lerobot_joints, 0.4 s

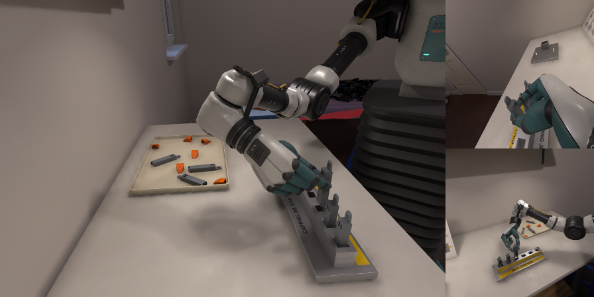R joints 55 15 62 78 -102 -3, 587 -141 111, -51 68 -53, 80 61 1, 5, tips 15 33 124, 16 60 125, 7 45 63, -10 43 56, -22 42 51. Torso joints 269. Base. Camera 993 -53 366, -72 -53 -44, -58 82 -4
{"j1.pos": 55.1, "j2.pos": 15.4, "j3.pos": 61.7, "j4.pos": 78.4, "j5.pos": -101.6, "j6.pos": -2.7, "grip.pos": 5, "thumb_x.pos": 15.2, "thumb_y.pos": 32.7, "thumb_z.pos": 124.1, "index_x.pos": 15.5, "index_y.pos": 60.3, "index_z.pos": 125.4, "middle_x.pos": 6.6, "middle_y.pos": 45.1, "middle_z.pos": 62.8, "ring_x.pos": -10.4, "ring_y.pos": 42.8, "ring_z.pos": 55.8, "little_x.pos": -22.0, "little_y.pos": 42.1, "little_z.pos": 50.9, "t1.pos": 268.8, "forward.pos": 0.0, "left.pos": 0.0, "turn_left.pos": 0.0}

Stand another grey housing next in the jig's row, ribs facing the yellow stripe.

{"j1.pos": 55.0, "j2.pos": 15.3, "j3.pos": 61.4, "j4.pos": 78.1, "j5.pos": -101.7, "j6.pos": -2.8, "grip.pos": 0, "thumb_x.pos": 16.1, "thumb_y.pos": 40.5, "thumb_z.pos": 121.8, "index_x.pos": 16.5, "index_y.pos": 51.7, "index_z.pos": 122.3, "middle_x.pos": 6.6, "middle_y.pos": 45.1, "middle_z.pos": 62.8, "ring_x.pos": -10.6, "ring_y.pos": 42.5, "ring_z.pos": 55.9, "little_x.pos": -21.4, "little_y.pos": 41.4, "little_z.pos": 51.0, "t1.pos": 268.8, "forward.pos": 0.1, "left.pos": 0.2, "turn_left.pos": 0.0}
